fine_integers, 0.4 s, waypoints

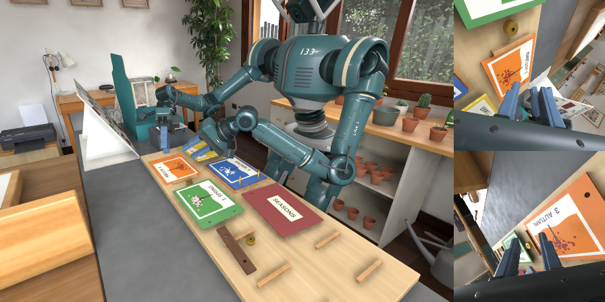R 584 -88 98, 35 65 -68, -33 -59 -74, 30. L 533 -6 102, 60 -57 -55, 60 -12 79, 30. Base. Camera 810 628 423, -49 -76 -43, -83 55 -1
58372,-8750,9799,-22538,5790,-2492,3000,53267,-566,10194,18205,11761,2741,3001,0,0,0

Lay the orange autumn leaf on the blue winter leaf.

60364,-6949,6714,-22418,6373,-2851,3000,55369,-1476,7455,17285,13211,3052,3000,-1,4,0
